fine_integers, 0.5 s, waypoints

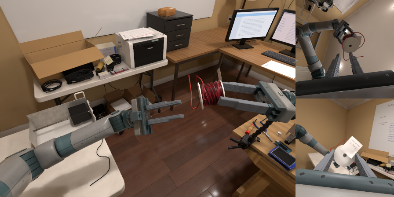R 552 -93 463, -7 100 6, 100 7 -4, 73. L 512 20 406, -8 -86 51, 71 31 63, 32. Head 14 39. Camera 139 21 746, 75 19 -63, 25 -97 0
55165,-9338,46328,-11331,-11642,-11507,7329,51222,2046,40574,10060,3447,-7605,3234,2488,6823

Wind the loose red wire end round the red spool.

55126,-9342,46401,-11311,-11622,-11515,6360,50362,297,41522,9552,3482,-6365,3234,2481,6823
